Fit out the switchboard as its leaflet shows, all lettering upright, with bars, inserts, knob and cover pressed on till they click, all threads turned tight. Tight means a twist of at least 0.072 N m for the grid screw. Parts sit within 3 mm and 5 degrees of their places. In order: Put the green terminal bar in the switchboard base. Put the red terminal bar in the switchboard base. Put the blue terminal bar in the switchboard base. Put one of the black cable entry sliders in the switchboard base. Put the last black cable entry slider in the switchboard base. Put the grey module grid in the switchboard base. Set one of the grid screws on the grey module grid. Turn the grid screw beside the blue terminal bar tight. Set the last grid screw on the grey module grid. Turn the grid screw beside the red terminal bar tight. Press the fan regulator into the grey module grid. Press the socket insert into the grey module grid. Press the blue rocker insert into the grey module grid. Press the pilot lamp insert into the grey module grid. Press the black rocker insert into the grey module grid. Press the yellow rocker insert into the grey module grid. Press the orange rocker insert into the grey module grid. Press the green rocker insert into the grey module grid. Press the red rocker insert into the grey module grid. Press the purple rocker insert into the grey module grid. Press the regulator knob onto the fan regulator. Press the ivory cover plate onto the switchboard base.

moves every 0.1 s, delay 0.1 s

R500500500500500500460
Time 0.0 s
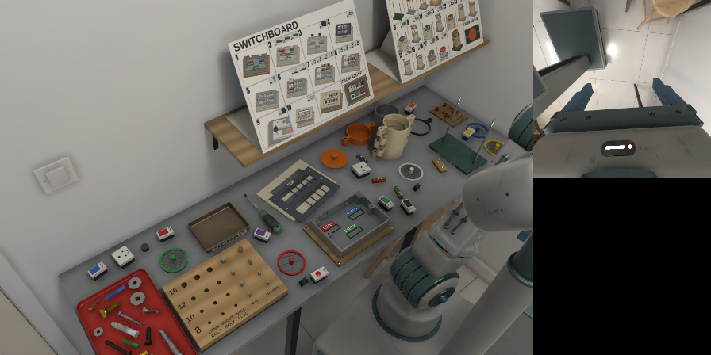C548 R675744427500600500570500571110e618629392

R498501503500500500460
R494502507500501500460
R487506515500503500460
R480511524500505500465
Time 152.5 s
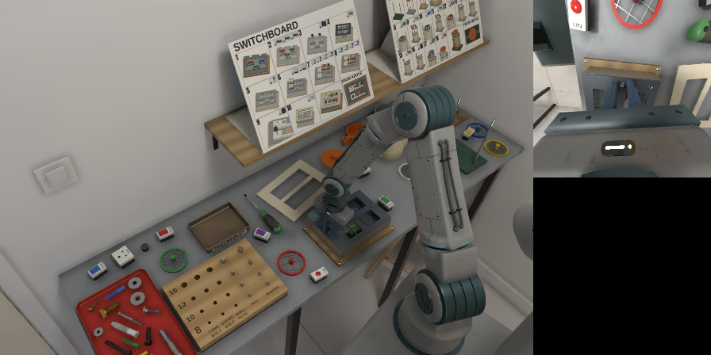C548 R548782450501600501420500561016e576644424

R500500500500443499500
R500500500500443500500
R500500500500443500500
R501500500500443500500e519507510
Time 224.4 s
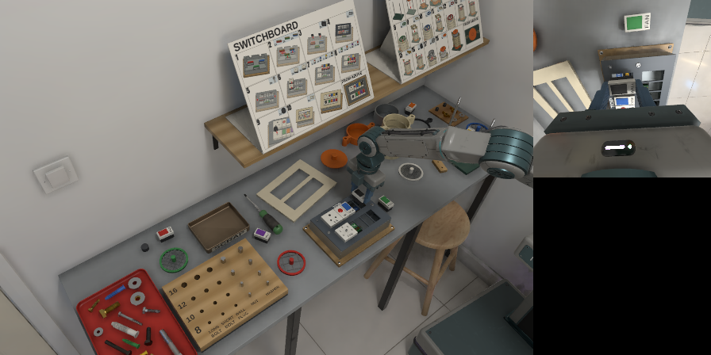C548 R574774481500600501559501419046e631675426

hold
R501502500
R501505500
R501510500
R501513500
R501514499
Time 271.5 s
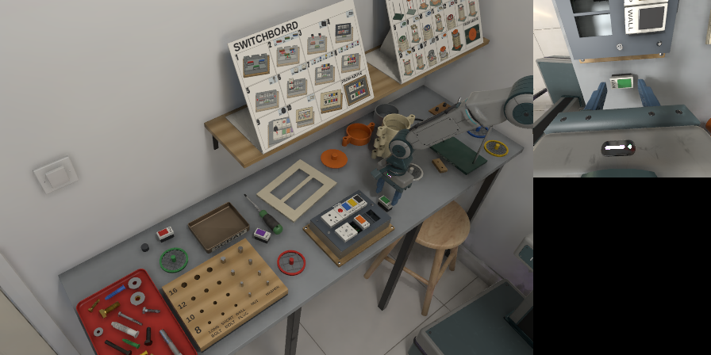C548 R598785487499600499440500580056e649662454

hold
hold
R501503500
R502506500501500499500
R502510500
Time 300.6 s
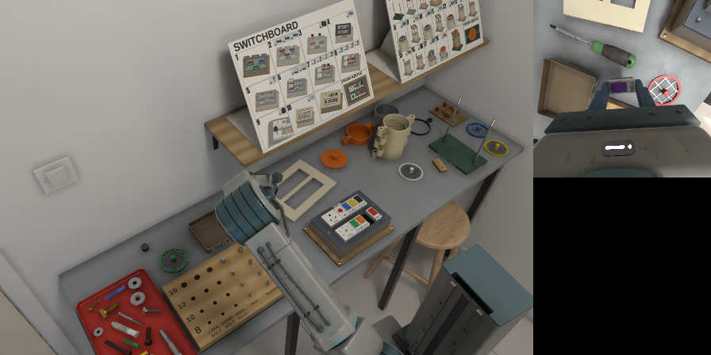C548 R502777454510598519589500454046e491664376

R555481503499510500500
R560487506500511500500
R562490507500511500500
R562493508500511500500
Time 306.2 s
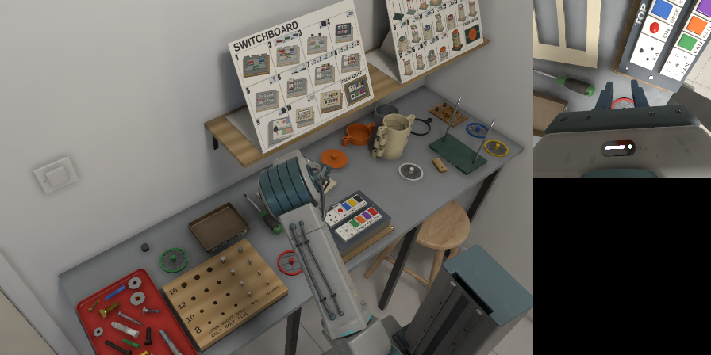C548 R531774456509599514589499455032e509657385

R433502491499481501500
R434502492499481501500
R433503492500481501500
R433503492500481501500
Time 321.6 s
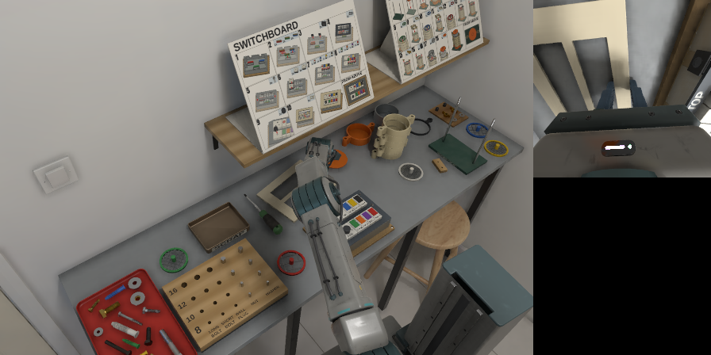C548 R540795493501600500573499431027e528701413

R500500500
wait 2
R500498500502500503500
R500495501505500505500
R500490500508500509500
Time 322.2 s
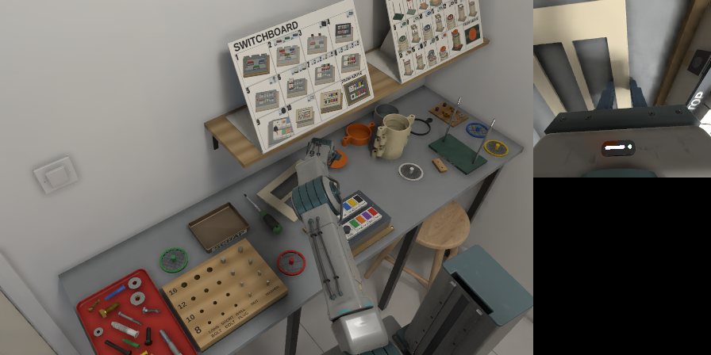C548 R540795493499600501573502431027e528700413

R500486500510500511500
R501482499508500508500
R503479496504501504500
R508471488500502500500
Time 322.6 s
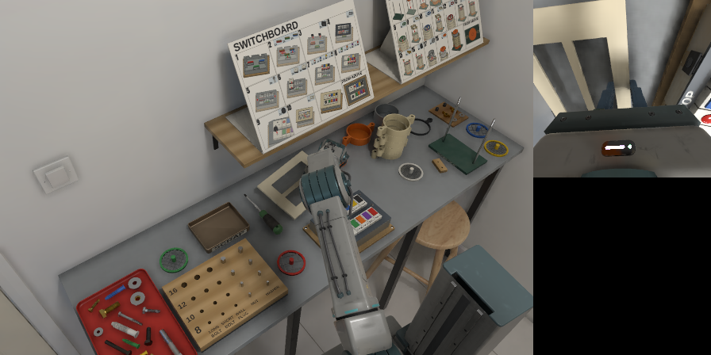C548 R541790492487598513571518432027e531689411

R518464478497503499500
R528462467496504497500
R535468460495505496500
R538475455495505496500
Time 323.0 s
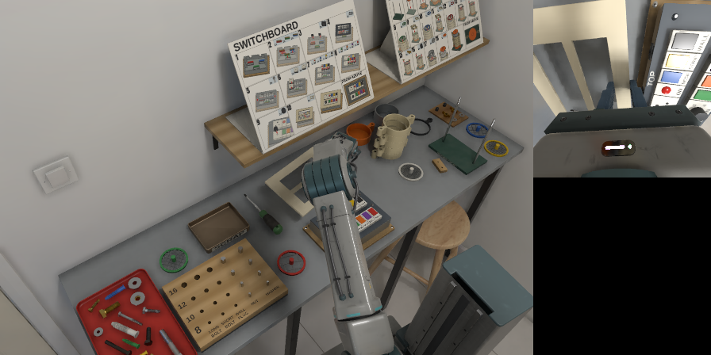C548 R549776482490599510569514429027e531675405

R542481453495506496500e503469482
R544488451495506496500
R542494451495506496500
R539500455496505496500
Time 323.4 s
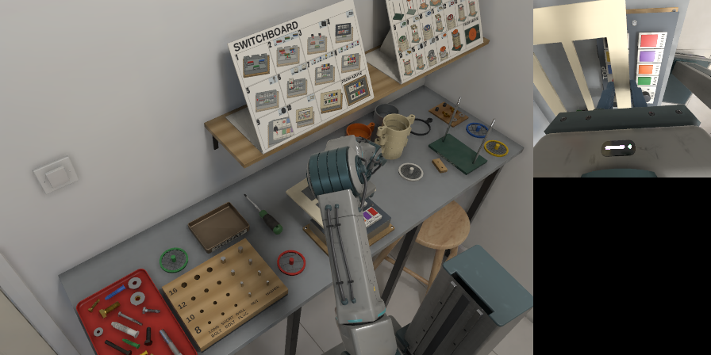C548 R563769466495600505564507423027e532661398

R534504461496504496500
R523507472497503497500
R513508484
R506505493
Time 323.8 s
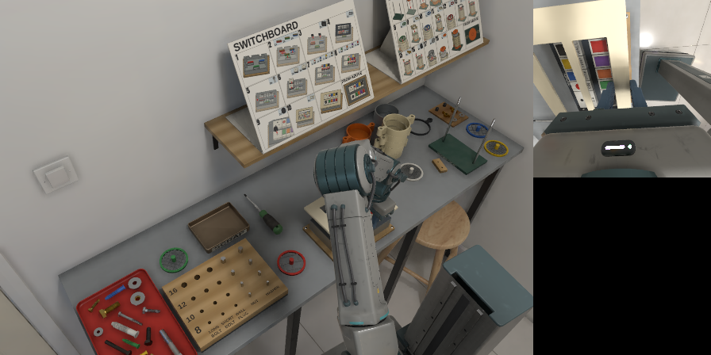C548 R576771449500600500559500419027e535656394

hold
hold
hold
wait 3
R499503500
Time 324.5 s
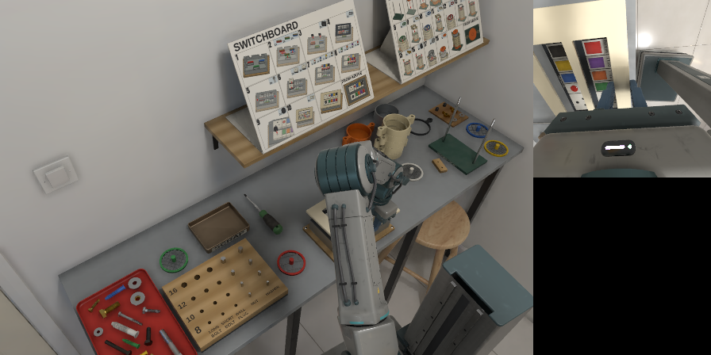C548 R577772448501600500559500419027e536656394

R499506501500501500500
R499511501
R500513501
R500513499
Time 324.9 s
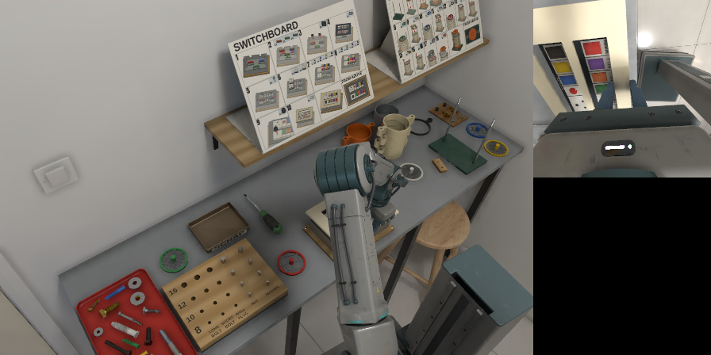C548 R577775448501600500558499419027e536658396

R500509499500500499500
R499505500499500499500
R499503500498500499500
hold
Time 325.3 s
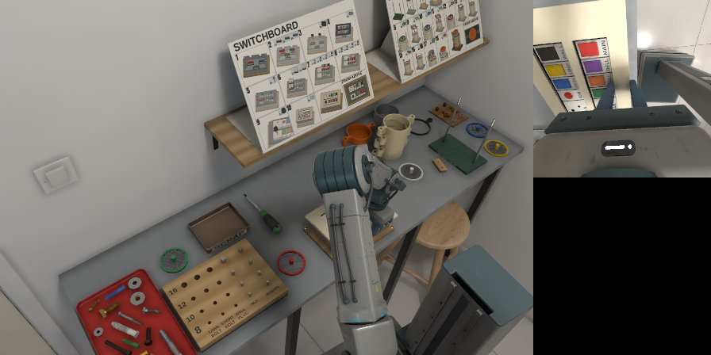C548 R577778448502600499558498419027e535660397

R500501500499500499510
R500500500500500499506
hold
hold
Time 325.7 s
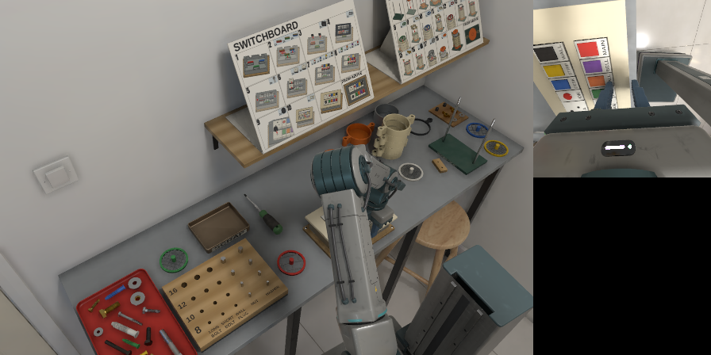C548 R577779448503600497558496419033e534661398

hold
R500501500
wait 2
R500498500
R500495500
R499492501
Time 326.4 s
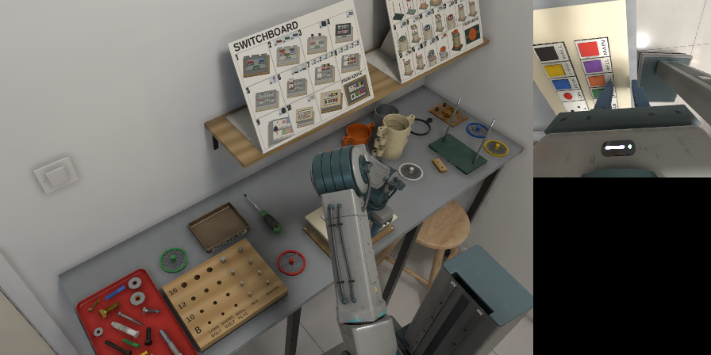C548 R577778448503600498558496419033e534661398

R498491503
R495493508500500501500
R492496511501500501520
R490500513
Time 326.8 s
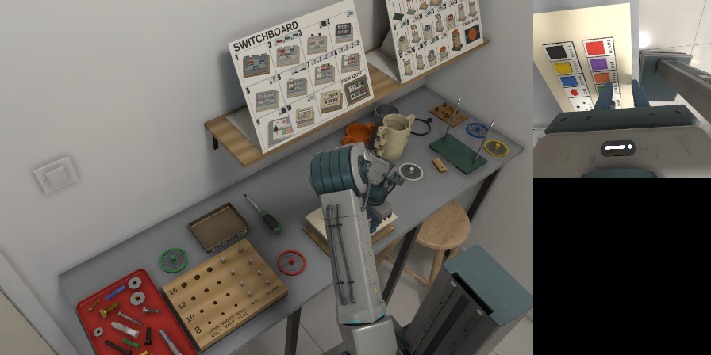C548 R575775450502600498558497419034e534660397

R490502512501499501500
R491505510501499501500
R494506507
R496507504501500500500
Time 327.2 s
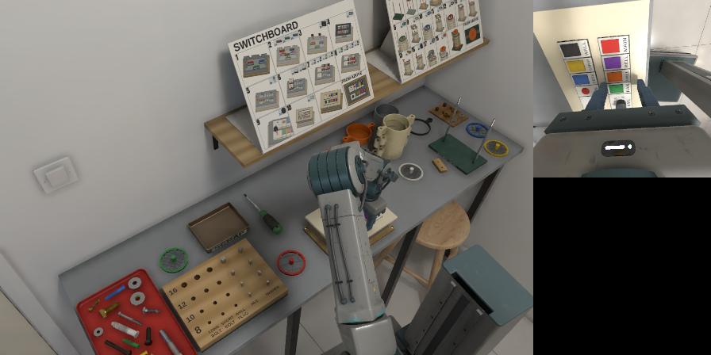C548 R572776455501600499559499419053e533662398

R498508502
R500508501
R500507501
R500506500
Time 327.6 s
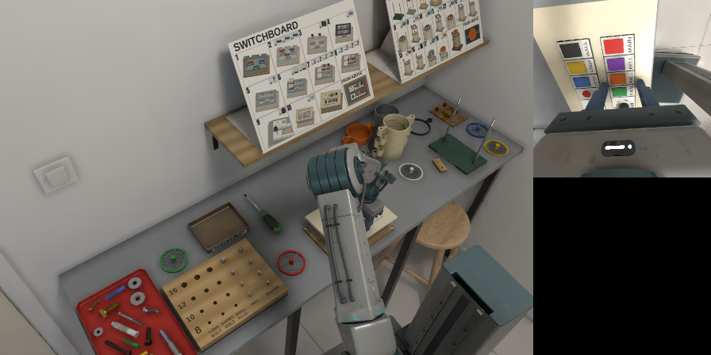C548 R571779456501600500559499419053e533664400

R500508499
R500510499
R500512499
hold
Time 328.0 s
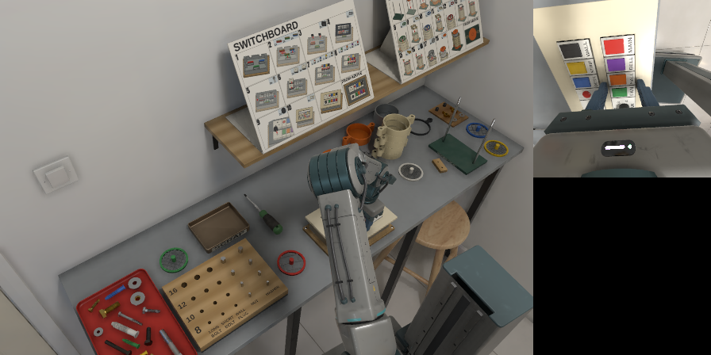C548 R571780456501600500559500419053e533664400

hold
R500508500
R500504500
R500501500
R500498500
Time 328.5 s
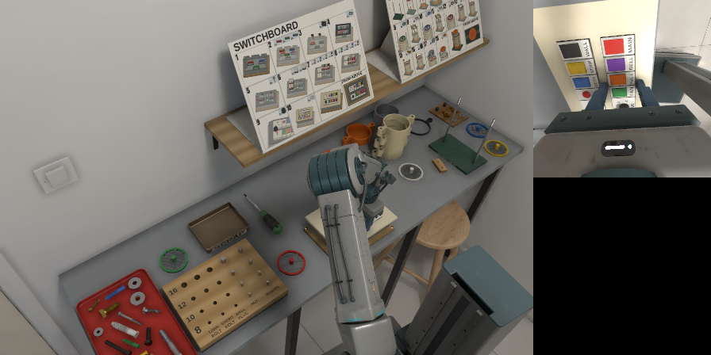C548 R571780456501600500559499419053e533664400

hold
hold
hold
R500493500
R500486499
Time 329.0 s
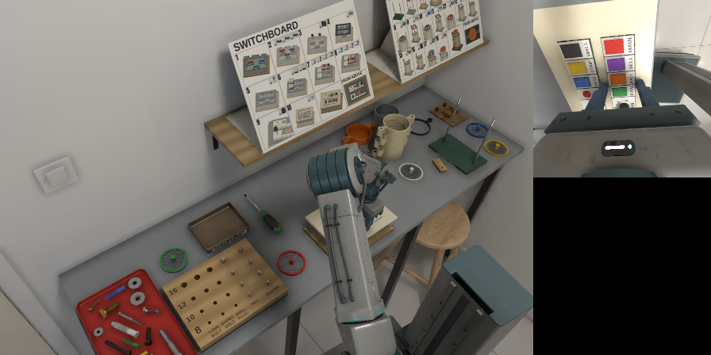C548 R571779456501600500559499419053e533664400

R500473495
R499463489
R498452485
R497447481500500500540
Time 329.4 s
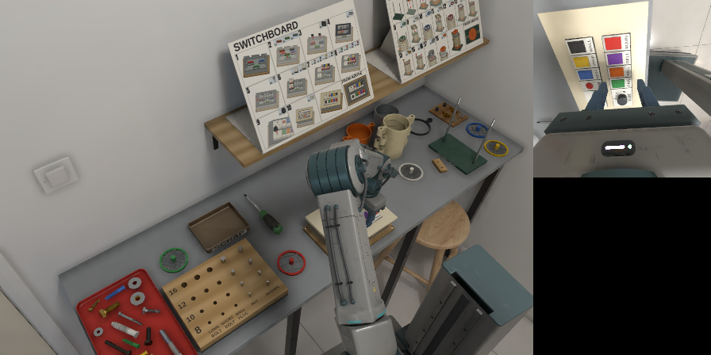C548 R571769454501600500559499419053e532658395

R497450483500500500540
R498459486499500500539
R499474491
R500486495
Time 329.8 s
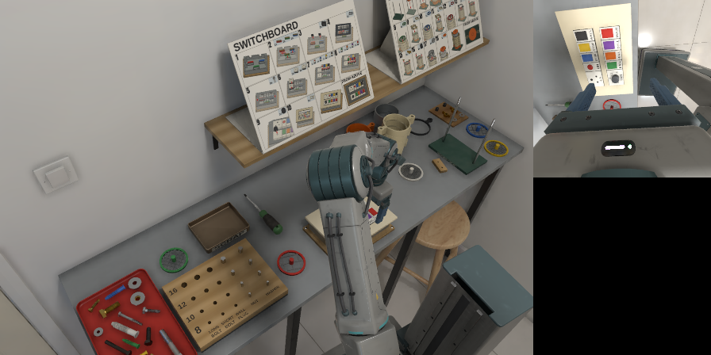C548 R570750447501600500559500419110e530646383

R500495498500500500500
hold
hold
hold
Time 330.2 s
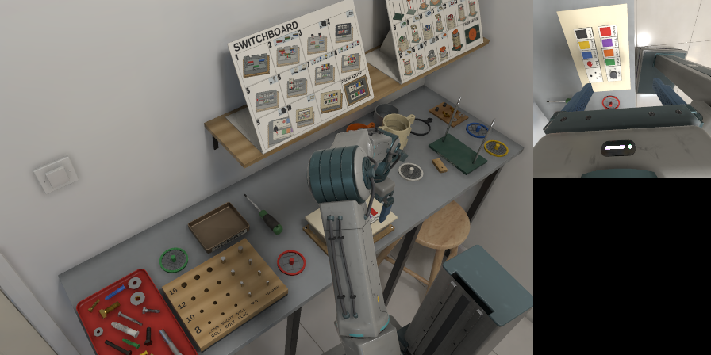C548 R570746446501600500559499419110e530644380

hold
hold
hold
hold
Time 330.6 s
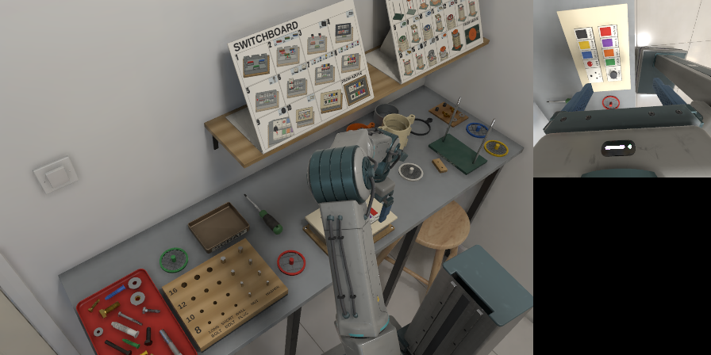C548 R570746446501600500559499419110e530644380

hold
hold
hold
hold
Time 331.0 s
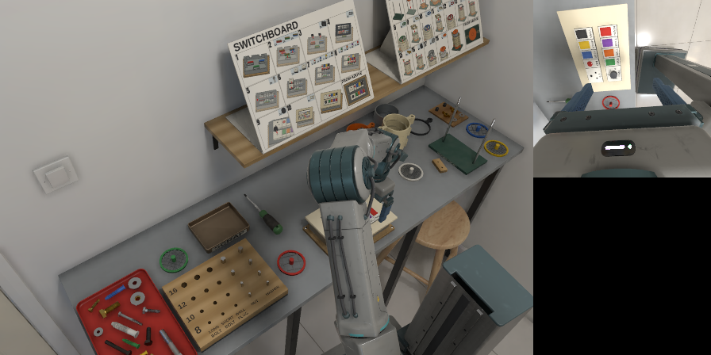C548 R570746446501600500559499419110e530644380

done
